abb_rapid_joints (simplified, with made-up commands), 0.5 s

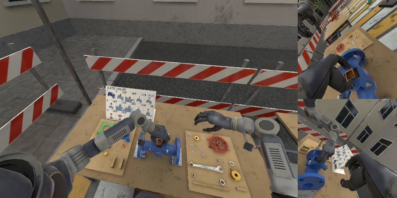R joints 70 40 -63 89 95 -79 -66, 475 -201 1048, 18 42 -89, 34 82 46, 40, tips 15 19 125, 21 74 126, 4 75 125, -12 75 122, -27 77 109. L joints 36 37 -79 87 62 -65 -49, 425 1 908, 4 -2 -100, -8 100 -2, 46, tips 15 -16 124, 23 -78 126, 7 -78 125, -10 -41 62, -21 -39 57. Torso joints 701. Base. Camera 114 13 1565, 70 12 -70, 17 -99 0
T_ROB_R: MoveAbsJ [69.9,39.8,-63.5,88.9,95.4,-78.9,-66.4], v10, fine, tool0;
T_ROB_R: g_MoveTo 40.5;
T_ROB_R: Set_thumb [15.2,19.0,124.5];
T_ROB_R: Set_index [21.0,74.2,125.6];
T_ROB_R: Set_middle [4.1,74.8,125.4];
T_ROB_R: Set_ring [-12.4,75.2,121.8];
T_ROB_R: Set_little [-27.5,76.8,109.0];
T_ROB_L: MoveAbsJ [36.5,36.7,-79.0,86.6,62.2,-65.0,-48.7], v10, fine, tool0;
T_ROB_L: g_MoveTo 46.5;
T_ROB_L: Set_thumb [15.1,-16.2,124.1];
T_ROB_L: Set_index [23.2,-77.5,125.6];
T_ROB_L: Set_middle [6.8,-77.7,125.4];
T_ROB_L: Set_ring [-9.7,-40.5,62.4];
T_ROB_L: Set_little [-21.5,-38.8,56.7];
Set_torso [700.7];
Set_base [0.0,0.0,0.0];

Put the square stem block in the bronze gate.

T_ROB_R: MoveAbsJ [69.9,39.8,-63.5,89.0,95.4,-78.9,-66.4], v10, fine, tool0;
T_ROB_R: g_MoveTo 40.2;
T_ROB_R: Set_thumb [15.1,18.7,124.8];
T_ROB_R: Set_index [21.0,74.1,125.7];
T_ROB_R: Set_middle [4.0,74.5,124.9];
T_ROB_R: Set_ring [-12.5,75.3,121.7];
T_ROB_R: Set_little [-27.5,77.0,108.8];
T_ROB_L: MoveAbsJ [35.5,41.2,-76.9,92.0,64.1,-69.5,-42.7], v100, fine, tool0;
T_ROB_L: g_MoveTo 46.7;
T_ROB_L: Set_thumb [14.6,-15.2,124.0];
T_ROB_L: Set_index [23.2,-77.5,125.2];
T_ROB_L: Set_middle [6.8,-77.8,125.3];
T_ROB_L: Set_ring [-9.7,-40.5,65.5];
T_ROB_L: Set_little [-21.5,-38.8,59.1];
Set_base [-0.2,-0.1,0.0];
